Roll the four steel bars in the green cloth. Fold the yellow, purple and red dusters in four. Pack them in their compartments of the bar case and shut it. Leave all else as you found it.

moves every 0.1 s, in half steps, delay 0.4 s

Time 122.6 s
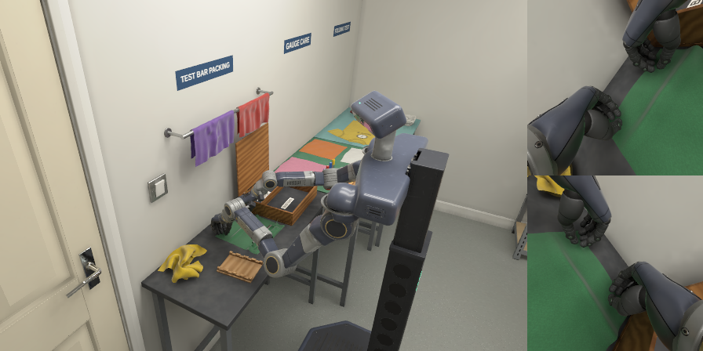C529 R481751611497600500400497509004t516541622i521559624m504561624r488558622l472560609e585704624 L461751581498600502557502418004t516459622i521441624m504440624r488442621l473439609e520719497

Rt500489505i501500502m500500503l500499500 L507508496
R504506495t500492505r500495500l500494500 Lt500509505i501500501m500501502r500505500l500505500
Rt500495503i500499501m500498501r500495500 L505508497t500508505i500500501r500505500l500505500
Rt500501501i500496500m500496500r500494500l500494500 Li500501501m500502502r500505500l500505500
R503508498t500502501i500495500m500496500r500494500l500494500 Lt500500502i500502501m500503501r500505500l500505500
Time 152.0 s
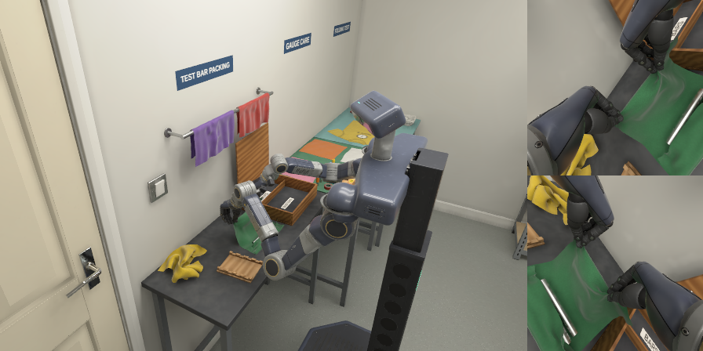C529 R494725599502600500400502508000t516543626i522553626m506550627r487547622l472549610e586699629 L475726570501600499557499418000t512451623i521452625m501450626r487453621l472451609e520720494

R540492474 L535492473
R539494475 L536494474
R539498475 L539496475
R539500475 L539500475m504513493
R540506477e516510500 L537506476
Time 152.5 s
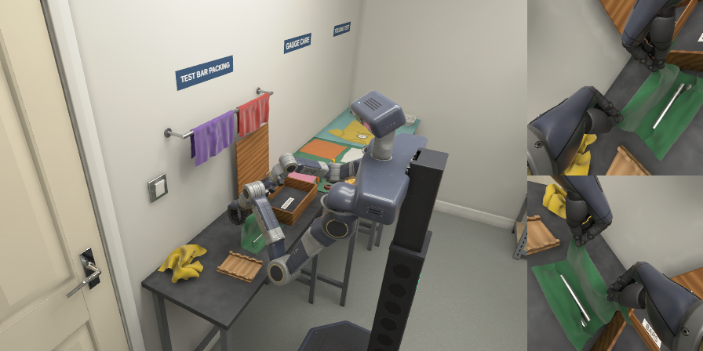C529 R503721593501600500400501509000t516543626i522553626m506550627r487547622l472549610e590700629 L483722562501600499557499418000t512451623i521452625m501450626r487453621l472451609e524723491

R540510477e518510499 L538510478
R538516478e520516495 L538514478
R536518479 L536518479
R534520480 L534520480
R533522481 L533522481
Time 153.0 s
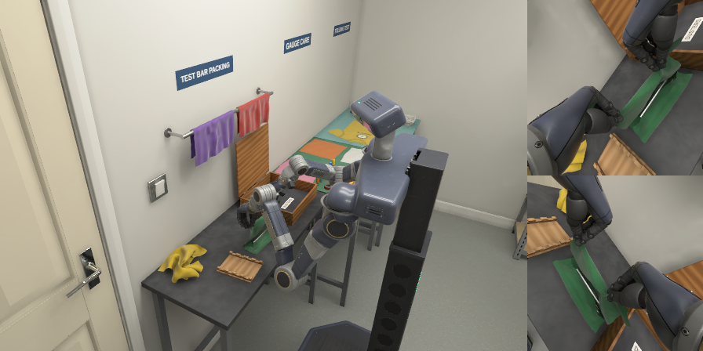C529 R515722586502600500400502509000t516543626i522553626m506550627r487547622l472549610e595704629 L494723555501600499557499418000t512450623i521453625m501450626r487453621l472451609e532728487

R531526482 L529526483
R529530483 L528528484
R528534484 L527532482
R524536486e531516489 L523536484
R521536488e530512492 L521538488
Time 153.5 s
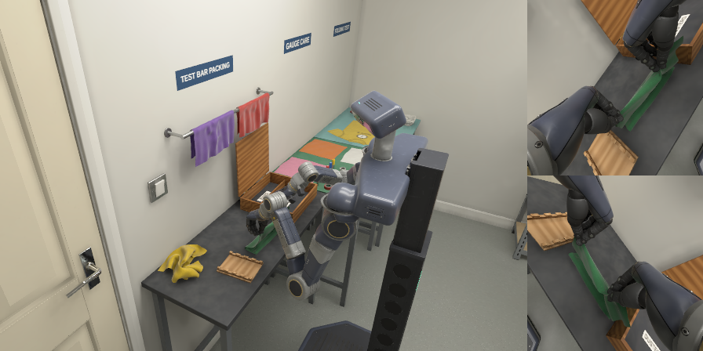C529 R523727581502600500400502509000t516543626i522553626m506550627r487547622l472549610e601709627 L503727551501600499557499418000t512450622i521453625m501450626r487453621l472451609e541732484

R518538487e531512489 L517538490
R516536491 L514536492
R512534493 L512532493
R507528496 L508526493
R504520495 L504520495
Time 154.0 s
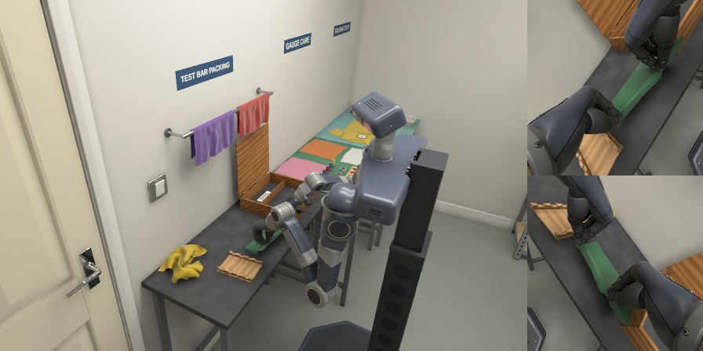C529 R530736577502600500400502509000t516543626i522553626m506550627r487547622l472549610e610714623 L509737547501600499557498418000t512450622i521453625m501450626r487453621l472451609e557735479

R503510498 L503512498
hold
R502500499
hold
hold
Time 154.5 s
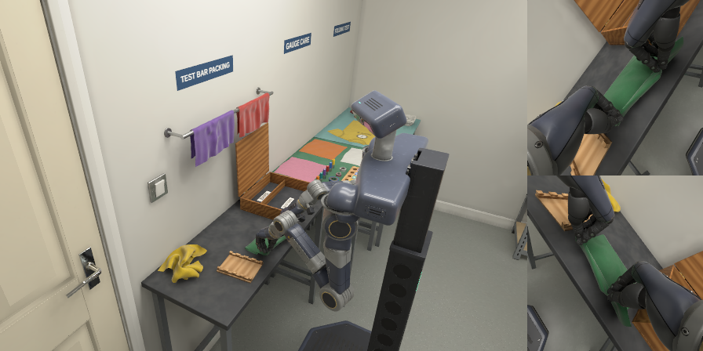C529 R532745575502600500400502509000t516543626i522553626m506550627r487547622l472549610e616716621 L512745545501600499557498418000t512450622i521453625m501450626r487453621l472451609e568735477

hold
hold
hold
hold
hold
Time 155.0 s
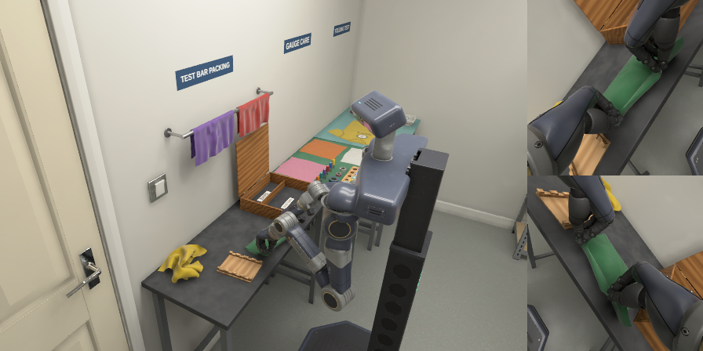C529 R532745575502600500400502509000t516543626i522553626m506550627r487547622l472549610e616717621 L512745545501600499557498418000t512450622i521453625m501450626r487453621l472451609e569735476

hold
hold
hold
R502502499 L501504497
R503506498 L502508496
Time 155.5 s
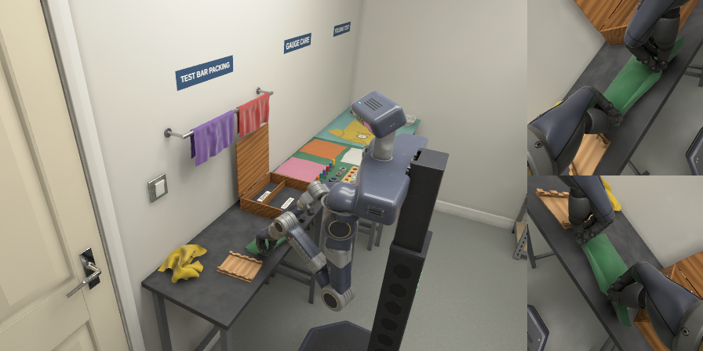C529 R532745575502600500400502509000t516543626i522553626m506550627r487547622l472549610e616717621 L512745545501600499557498418000t512450622i521453625m501450626r487453621l472451609e569735476

R503508498 L503508498
R503508498t505542477 L503506498t507468481
R503506498t503531485i497480491m499491494r500503500l500503500 L503504498t506478488i498513493m503508495r500497501l500497501
R502504499t501514494i498490496m499496497l500504500 L501504497t504494497i499504498m503504497r500496500
R499500498t499493499i499505499m499510500r500512500l500511500 L499502498t503515502i500489501m502491500r500490500l500488500
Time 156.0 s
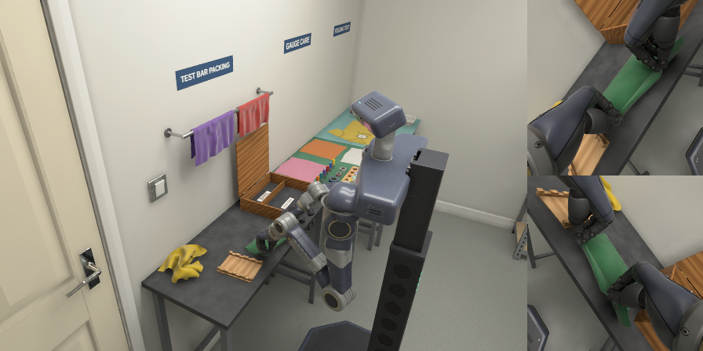C529 R532746575502600500400502509000t516543626i522553626m506550627r487547622l472549610e617717621 L512746545501600499557498418000t512450622i521453625m501450626r487453621l472451609e570735476

R497500499t499497499i498501499m499501499r500503500l500503500 L498500501t502511502i500495500m502498499r500495500l500495500
R498500501t500490499i499508499m499509499r500508499l500506500 L497498502t502521503i500490500m502489499r500489500l500491500
R498498501t500495500i500503500m500502499r500502500 Lt502509501i500497500m501497499r500496500l500497500
R497496502t500489500i500509500m500511500r500511500l500508500 L498498501t500511500i500490500m500490500r500491500l499490500
Rt500497500i500503500m500504500r500505500 L497498502t500502500i499496500m499497500r500496500l500496500
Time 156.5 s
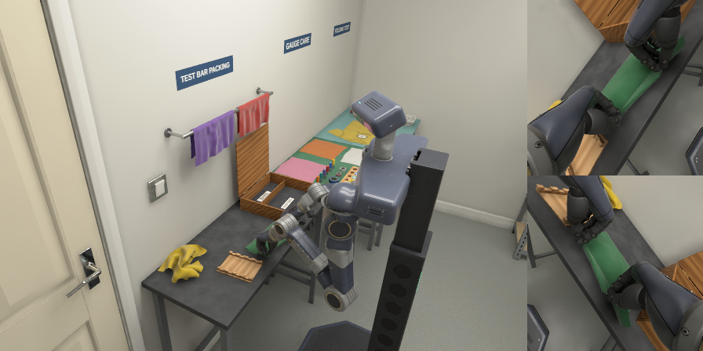C529 R533747575502600500400502509000t515542625i521554626m505553626r487552622l472554610e617717621 L512748545501600499557498418000t513451622i522448626m503447626r487449621l472446610e571735476

R498498501t500490500i500510500m500511500r500511500l501509500 Lt500509500i499489500m500490500r500490500l500491500
R498498501t500487500i500513500m500513500r500514500l500511500 L500496500t500512500i500487500m500488500r500489500l500488500
Rr500511500l500511500 Lr500489500l501488500
Rr500507500l500509499 Lm500494500r500493500
hold
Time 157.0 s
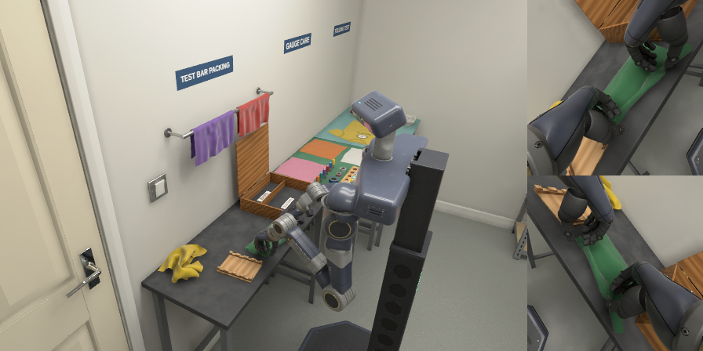C529 R532747576502600500400502509018t515530624i521563626m504563625r487563622l472563610e617717621 L511747546501600499557498418019t515471624i521437625m504436625r487437621l472434610e569735476

Rl500503500
hold
hold
hold
hold
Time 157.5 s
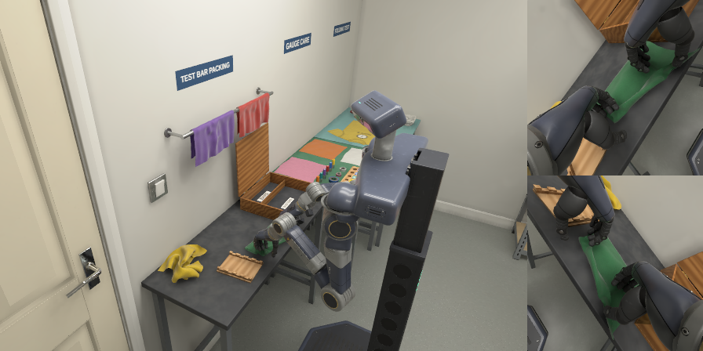C529 R531747576502600500400502509043t515518624i521576626m504576625r487577622l473578609e616717621 L511747546501600499557498418043t515482624i521424625m504424625r487424621l473421610e569735476

R495500499500500496500 L498498504497500499500
R490502499499502491500 L492496510495500499500
R493506500499502491500 L490496515494500497500
R497510499500500493500 L491498517492498495500
R506508494 L496504514
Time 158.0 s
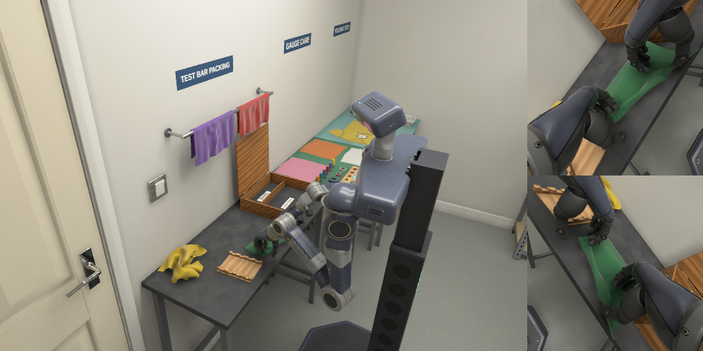C529 R531747576502600500400502509044t515517624i521576626m504576625r487577622l473579609e616717621 L511747546501600499557498418043t515483624i521424625m504424625r487424621l473421610e569735476

R513506490 L502512511497500499500
R519504489500500500500 L512514500
R521502488 L518510492
R522500487 L522506487
R521500488 L521504485
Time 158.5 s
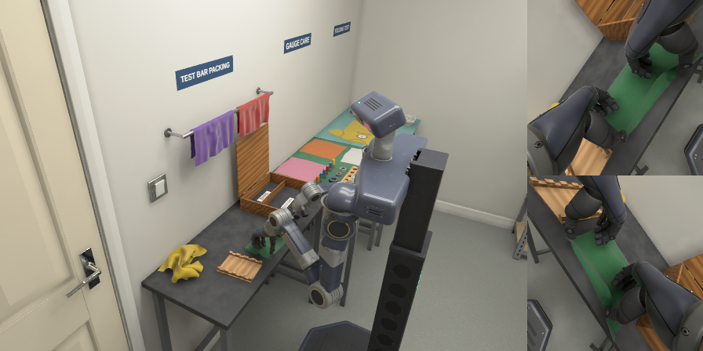C529 R530749576509600500401509509044t515517624i521576626m504576625r487577622l473579609e612717620 L508747550504600493558492419043t515483624i521424625m504424625r487424621l473421610e559735479

R518500487 L523502484
R519500489 L523500484
R521500488 L524500486
R521498488 L524500486
R521498488 L522498487
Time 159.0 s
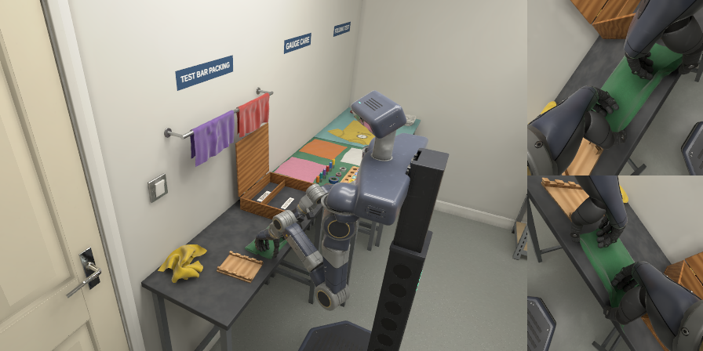C529 R535750573508600499401508509044t515517624i521576626m504576625r487577622l473579609e615718619 L513750548504600493557492419043t515483624i521424625m504424625r487424621l473421610e565735477

R521500485 L524498486
R521500485 L526500485
R521498488 L526500485
R519498489 L524500486e535492496
R516498491 L521498485e533492497
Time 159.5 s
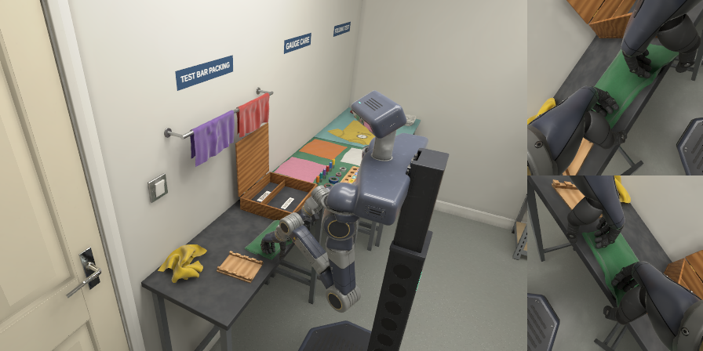C529 R540750570508600499401508509044t515517624i521576626m504576625r487577622l473579609e618718619 L519750544504600493557492419043t515483624i521424625m504424625r487424621l473421610e574734475

R514494492 L519496489e524494497
R511490496 L516492491e514494496
R509486499 L511486491
R510482501 L510482494
R508484502 L509482495
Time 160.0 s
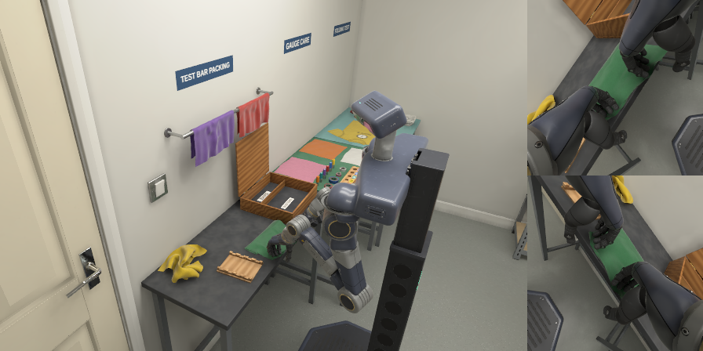C529 R545749567508600499401508509044t515517624i521576626m504576625r487577622l473579609e620718619 L525750541504600493557492419044t515483624i521424625m504424625r487424621l473421610e583732473

R505486501 L505484497
hold
hold
hold
hold
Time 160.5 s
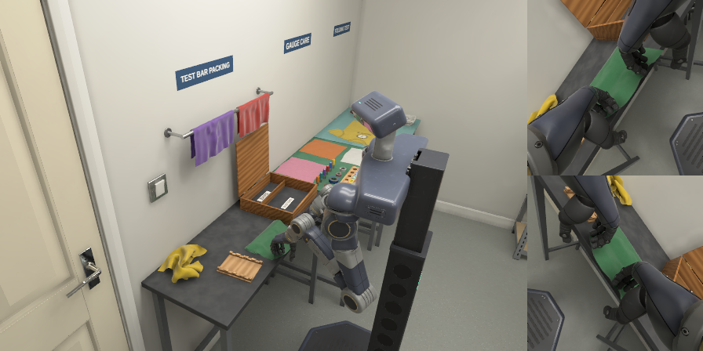C529 R548746567508600499401508509044t515517624i521576626m504576625r487577622l473579609e621717620 L528746539504600493557492419044t515483624i521424625m504424625r487424621l473421610e585732472

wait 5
R498498497501502502500 L490488494503504501500
R495496496500506504500 L474478492505506501500l499501500
R492496495502508508500 L462470490505510501500
R490496492503510510500 L452464489506512503500t500498500r500501500
R489498490503510510500 L443458490509514504500t500499500i500501500m500501500
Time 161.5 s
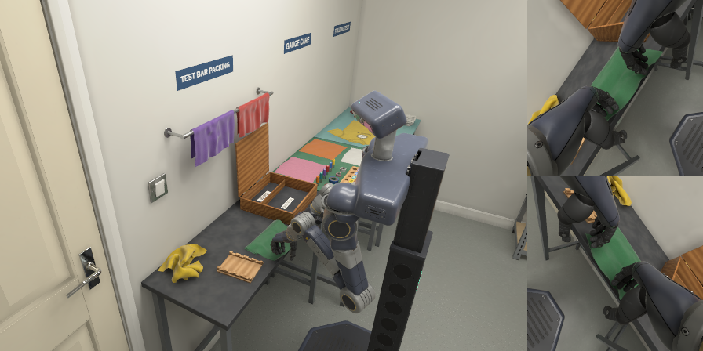C529 R548745567508600500401508509044t515517624i521576626m504576625r487577622l473579609e620717620 L528745539504600493557492418044t515483624i521424625m504424625r487424621l473421610e584732472

R489498490504512511500 L438456490509516504500m500500501
R489496490504514511500 L436460494509518504500t500495499i500503500m500501500
R489494490504512511500 L436464501510516506500t500499500i500501500l500501500
R488496491504512511500 L436470505510516506500
R488496491504512511500 L439476510509516504500m500501500
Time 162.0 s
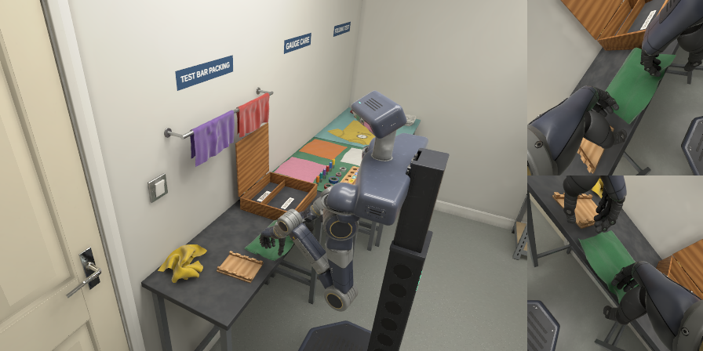C529 R545744566501600501402500518044t515517624i521576626m504576625r487577622l473579609e619720617 L515736537501600499548499412042t515482624i521424625m504424625r487424621l472422610e571735477

R489496490504514511500 L439480515508514502500
R490496492504514511500r500499500l500499500 L438482518505512501500
R489496493504512511500 L436484521505512501500
R488496491504512511500 L435484524505514501500
R488496491504512511500 L435486527505512501500
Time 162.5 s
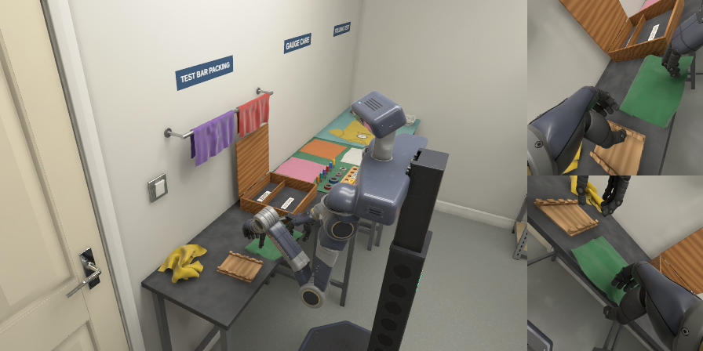C529 R541743564490599506405489529044t515517624i521576626m504576625r487577622l473579609e616723612 L498727538498600508533508406040t515480624i521426625m504425625r487425621l472423610e550734479

R489496490503512512500 L435486527505512501500
R489498490503514512500 L432488531505512501500
R489496490504512511500 L433490532505512504500
R490496492504512511500 L438494532505512504500
R491498493503510510500t500501500i500499500m500499500 L443496529504510502500
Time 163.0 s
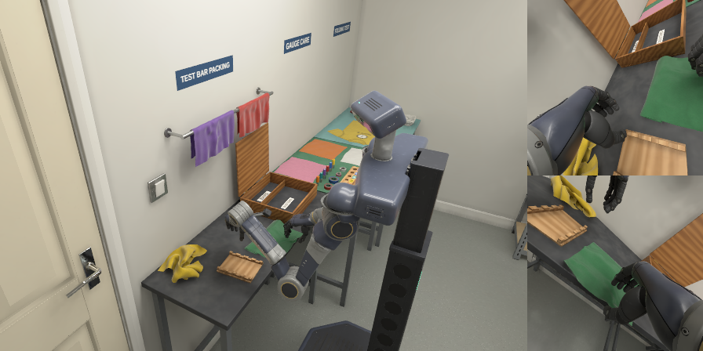C529 R537742562481598511411478540044t515517624i521576626m504576625r487576622l473578609e613727605 L479724545499599513522513403040t515480624i521426625m504426625r487425621l472423610e531728481

R494498494502508508500 L454496525503508501500
R495498496503506505500 L467496519503504501500
R499498498502504503500 L484498509503502501500
L497498502
hold
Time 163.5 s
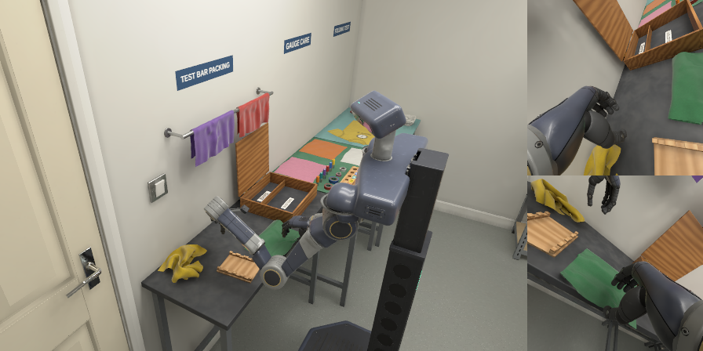C529 R534741560473595517419468549043t515518624i521576626m504576625r487576622l473578609e613731598 L462722553499599516510516402040t515480624i521426625m504426625r487425621l472423610e516719485

hold
hold
hold
L503500501
hold
hold
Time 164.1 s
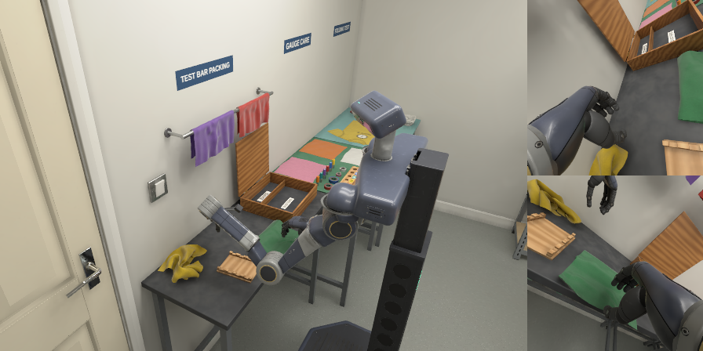C529 R533741559471594518420466550042t515518624i521575626m504575625r487576622l473578609e613731595 L458722555500598518509518402040t515480624i521426625m504426625r487425621l472423610e513715486

hold
Rt505502500i500504500m500501500 L503498501
Rt529517498i502522498m500512502r500505501
Rt549538486i503543491m500534501r499518501l497508499
Rt547557469i505557476m500557491r497549491l493521494
Rt519564456m501558479r496553483l490534484
Rt491551462m501538480r497540481l491532480
Rt484529479i501508492l495522484
Rt492509493i501506494m500508492r499510491l498510491
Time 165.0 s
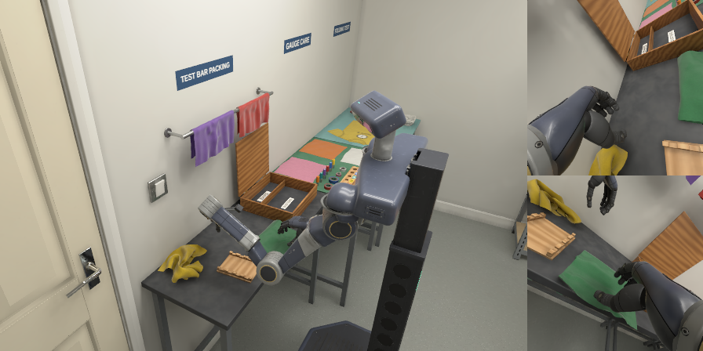C529 R533741560471594518420466550047t556542618i523608621m504599628r487589623l471583609e613731595 L458722556500598518509517402040t515480624i521426625m504426625r487425621l472423610e513716486

Rt495503499m500505494r499507493l499504495
R500502500m500504496
R494508501501500502500
R489516504t499501499
R485522506502500503500
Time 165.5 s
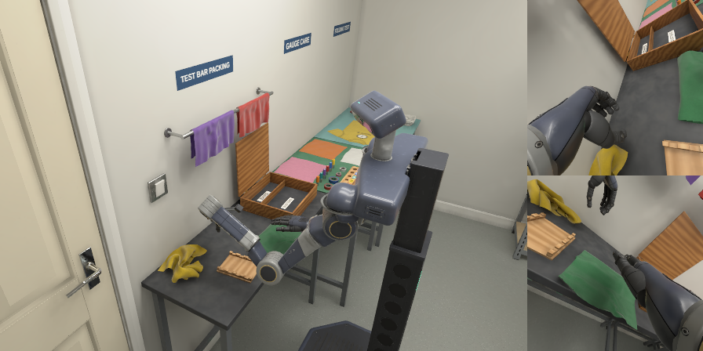C529 R533741559471594518420466550030t559602575i527643598m504651605r483641601l461621587e613731595 L458722556500598518509517402040t515480624i521426625m504426625r487425621l472423610e513716486

R482528506503498505500
R482532506501498506500
R485534506501500506500
R489536504503500505500
R492534502
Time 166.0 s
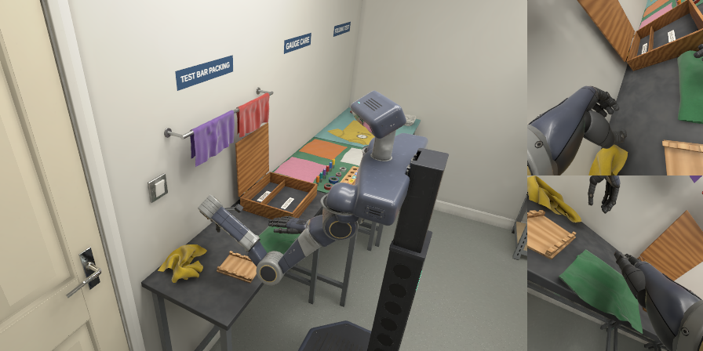C529 R530745560470593520421464550030t556604574i527644597m504654602r482645598l460623585e612731596 L458722556500598518509517402040t515480624i521426625m504426625r487425621l472423610e513716486

R495532503501500502500
R497528502
R498522501
R500514500
R503506501
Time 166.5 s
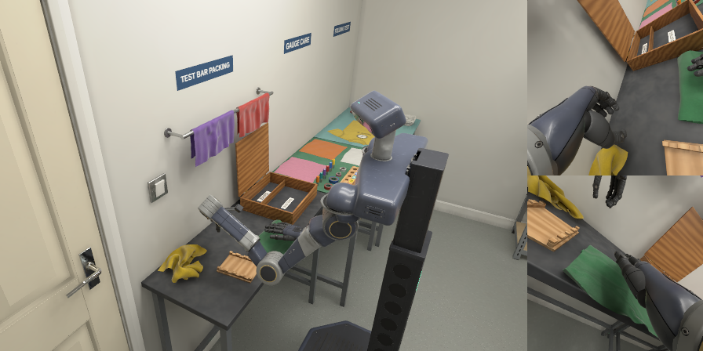C529 R526755562466592521422460549030t556604574i527644597m504653602r482645598l460623585e611729600 L458722556500598518509517402040t515480624i521426625m504426625r487425621l472423610e513716486

hold
hold
hold
hold
R502500499
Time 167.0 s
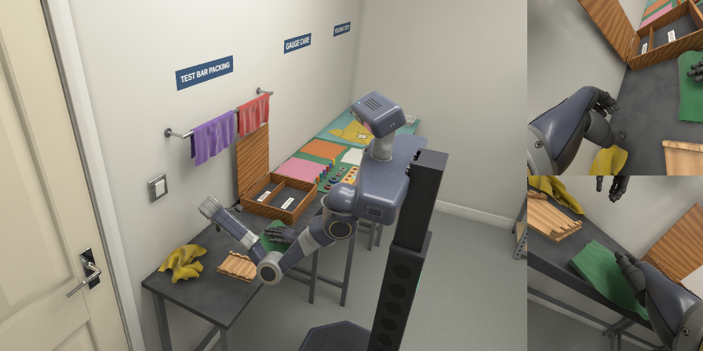C529 R525759562466591521422460548030t556604574i527644597m504653602r482645598l460623585e611729601 L458722556500598518509517402040t515480624i521426625m504426625r487425621l472423610e513716486

R502502499
R502502499501500502500
hold
R503500501
R503502501
hold
R502502499
R502502499
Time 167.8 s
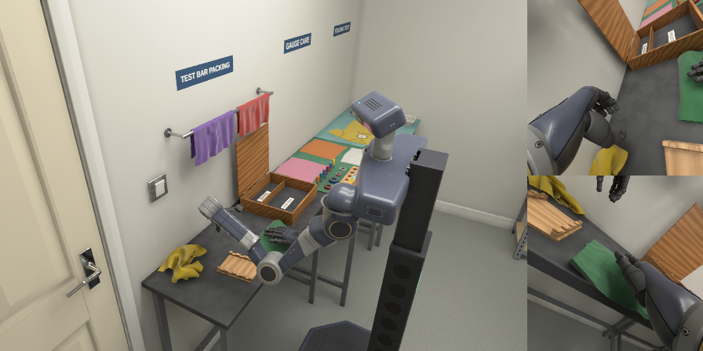C529 R525760562465591522423459548030t556604574i527644597m504653602r482645598l460623585e611729601 L458722556500598518509517402040t515480624i521426625m504426625r487425621l472423610e513716486

R498502501
R496500505
R492500507
R491502508
R490502506
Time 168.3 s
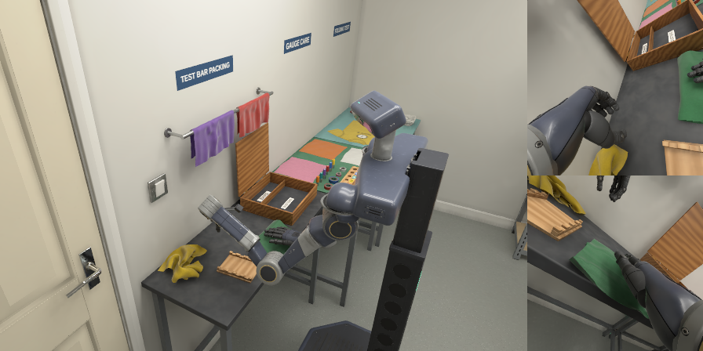C529 R525760562465591522423459548030t556604574i527644597m504653602r482645598l460623585e611729601 L458722556500598518509517402040t515480624i521426625m504426625r487425621l472423610e513716486

R490500506
R490500506
R491502508
R491504508
R491504508
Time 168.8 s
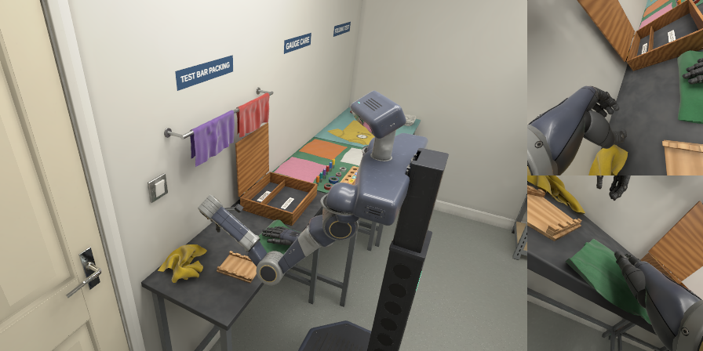C529 R523761564465591522423459548030t556604574i527644597m504653602r482645598l460623585e611729601 L458722556500598518509517402040t515480624i521426625m504426625r487425621l472423610e513716486

R491504505
R492504507
R491504508
R491504508
R490504506
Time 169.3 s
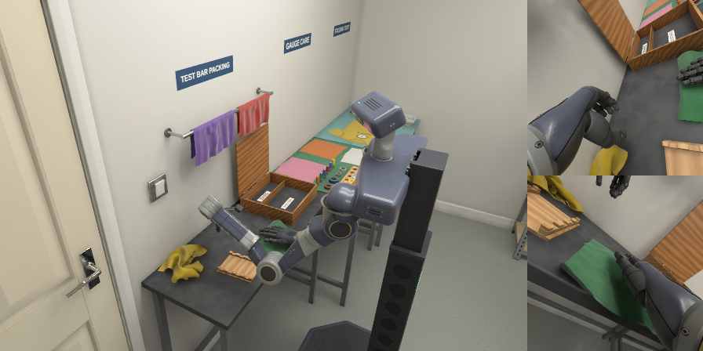C529 R519762566465591522423459548030t556604574i527644597m504653602r482645598l460623585e611729600 L458722556500598518509517402040t515480624i521426625m504426625r487425621l472423610e513716486

R490504506
R491504508
R491504508
R491504508
R492504507
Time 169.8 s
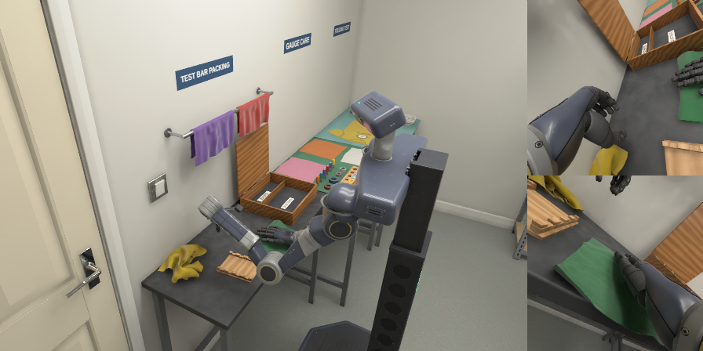C529 R516763568465591522423459548030t556604574i527644597m504653602r482645598l460623585e611730600 L458722556500598518509517402040t515480624i521426625m504426625r487425621l472423610e513716486

R494502506
hold
R500500500
hold
Rt499500501
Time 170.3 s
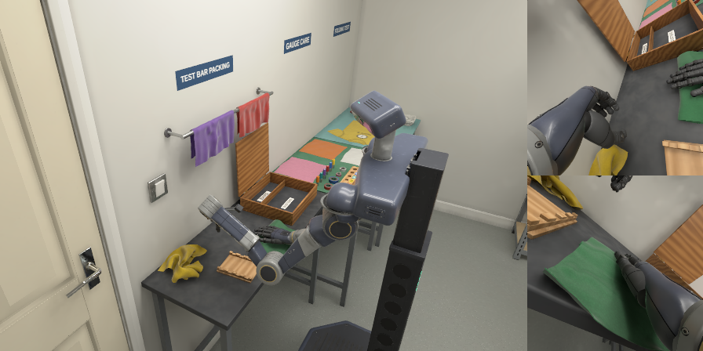C529 R513765570465591522423459548030t556604574i527644597m504653602r482645598l460623585e610730599 L458722556500598518509517402040t515480624i521426625m504426625r487425621l472423610e513716486

hold
Rl500500501
Rt501499501
hold
hold
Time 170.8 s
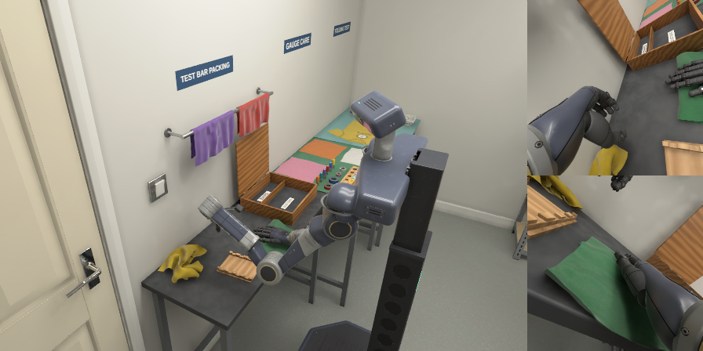C529 R513765570465591522423459548030t556604574i527644597m504653602r482645598l460623585e610730599 L458722556500598518509517402040t515480624i521426625m504426625r487425621l472423610e513716486

hold
Rt499500500
hold
hold
hold
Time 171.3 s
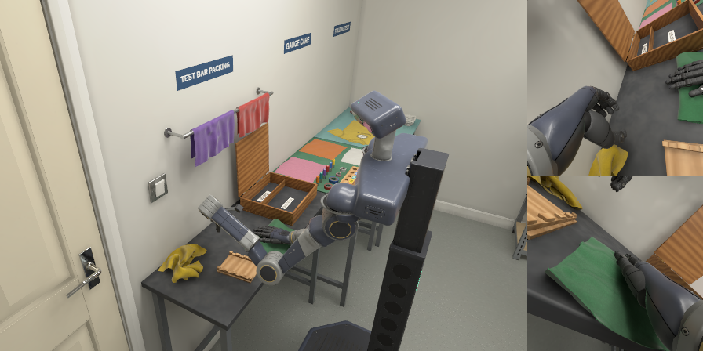C529 R513765570465591522423459548030t556604575i527644597m504653602r482645598l460623585e610730599 L458722556500598518509517402040t515480624i521426625m504426625r487425621l472423610e513716486

Rt501500500l500499500
hold
hold
hold
Rt501499501
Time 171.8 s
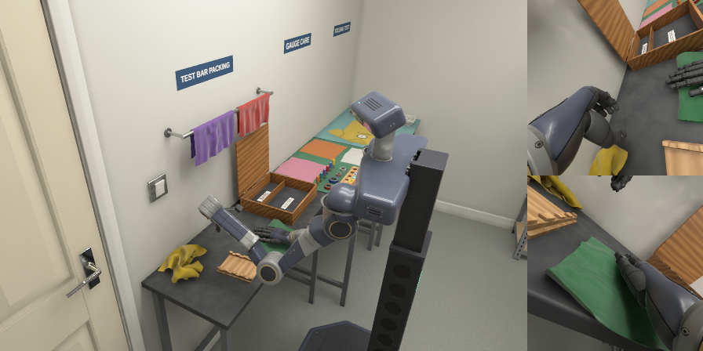C529 R513765570465591522423459548030t555604574i527644597m504653602r482645598l460623585e610730599 L458722556500598518509517402040t515480624i521426625m504426625r487425621l472423610e513716486

hold
Rl500500501
Rt499500500
hold
hold
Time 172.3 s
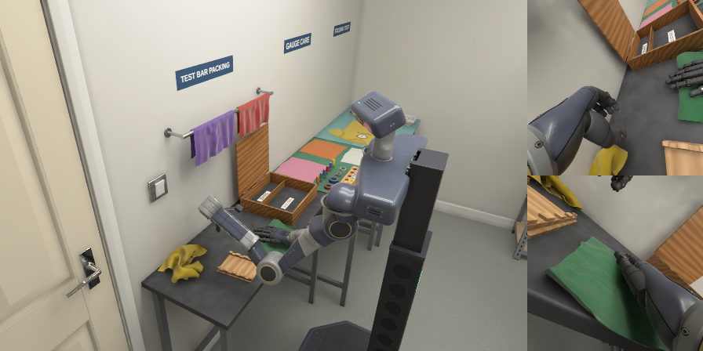C529 R513765570465591522423459548030t556604574i527644597m504653602r482645598l460623585e610730599 L458722556500598518509517402040t515480624i521426625m504426625r487425621l472423610e513716486

hold
hold
hold
R503502501
R503504501499500498500
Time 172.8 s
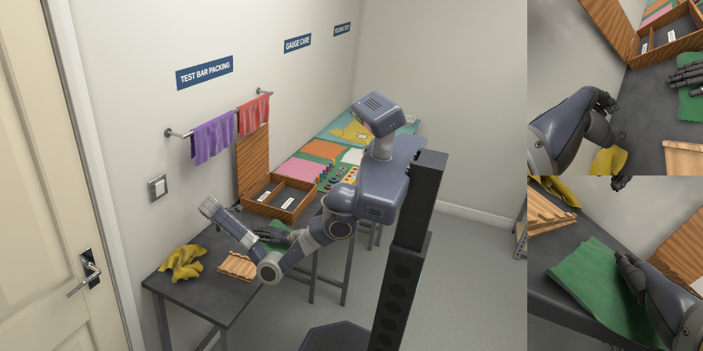C529 R513765570465591522423459548030t555604574i527644597m504653602r482645598l460623585e610730599 L458722556500598518509517402040t515480624i521426625m504426625r487425621l472423610e513716486

hold
R502506499t501499501
hold
Rt501499502
Rl500498501
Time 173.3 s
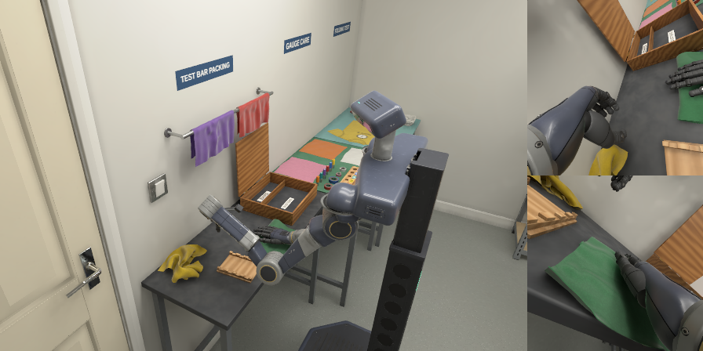C529 R513765570465591522423459548030t555604574i527644597m504653602r482645598l460623585e610730599 L458722556500598518509517402040t515480624i521426625m504426625r487425621l472423610e513716486

R503506501
R503508501l500498502
Rt501498502l500498502
Rl500497504
R503506501t500498503l500498502
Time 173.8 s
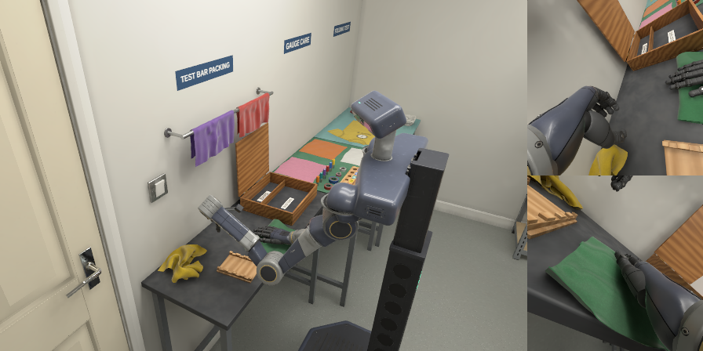C529 R513765570465591521423459548030t556604574i527644597m504653602r482645598l460623584e610730599 L458722556500598518509517402040t515480624i521426625m504426625r487425621l472423610e513716486

Rl500498502
Rl500498503
Rl500499501
Rl500499502
Rl500498502
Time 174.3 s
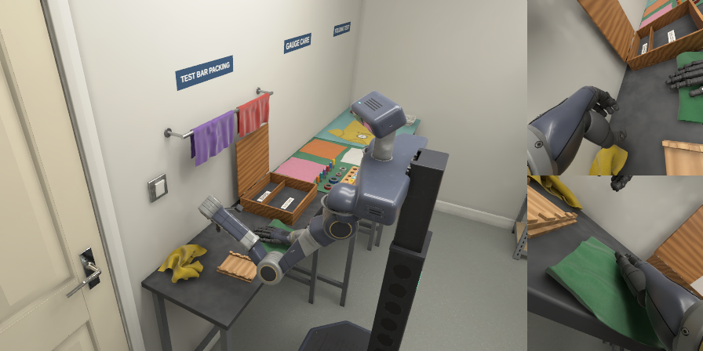C529 R513765570465591521423459548030t556604574i527644597m504653602r482645598l460623585e610730599 L458722556500598518509517402040t515480624i521426625m504426625r487425621l472423610e513716486

hold
hold
hold
Rl500498503
R499508503
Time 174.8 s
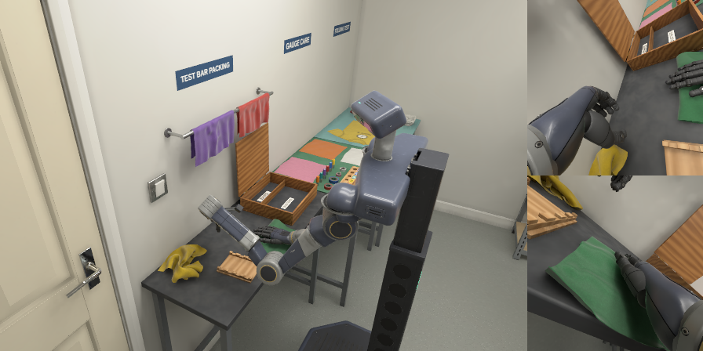C529 R513765570465591521423459548030t555604574i527644597m504653602r482645598l460623585e610730599 L458722556500598518509517402040t515480624i521426625m504426625r487425621l472423610e513716486

R496508505500500496500
R494508506l500498502
R494508506l500499501
R496508505l500498502
R496508505
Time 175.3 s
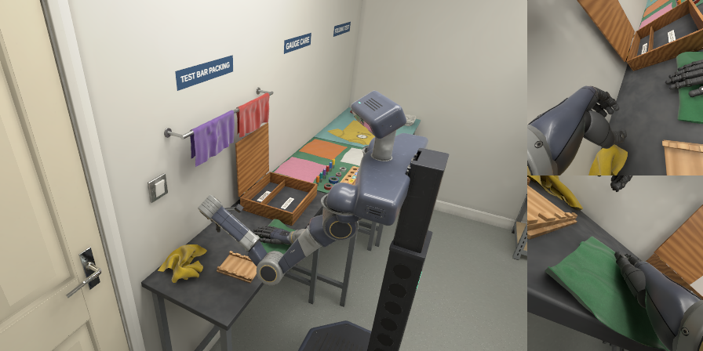C529 R512765570465591521423459548030t555604574i527644597m504653602r482645598l460623585e610730599 L458722556500598518509517402040t515480624i521426625m504426625r487425621l472423610e513716486

R494508506
R494508506
R496508505
R496508505l500499500
R494508506l500500499
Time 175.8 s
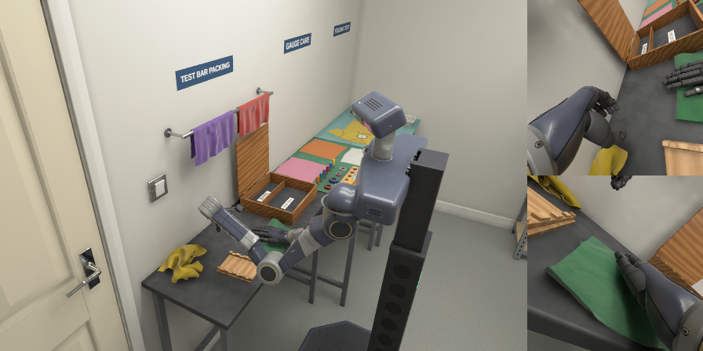C529 R510765571465591521423459548030t555604574i527644597m504653602r482645598l460622586e610730598 L458722556500598518509517402040t515480624i521426625m504426625r487425621l472423610e513716486

R494510506
R494510506t499498504l500501499
R496508505
R497510506t499498504l500501500
R495510508l500501500
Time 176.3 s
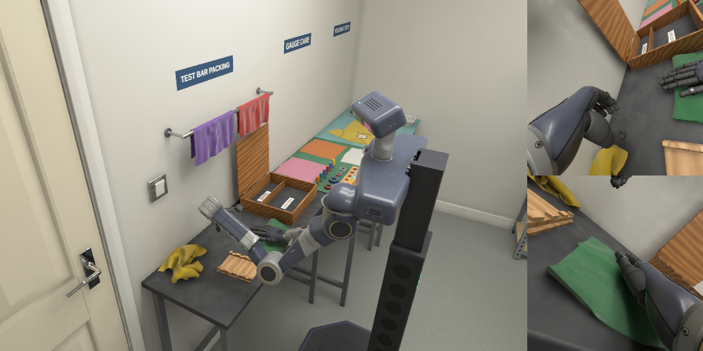C529 R508765572465591521423459549029t555604573i527644597m504653602r482645598l460621587e609730598 L458722556500598518509517402040t515480624i521426625m504426625r487425621l472423610e513716486

R495510508
R495512508t499498504
R495510508
R494510506t498498504
Rl500500499
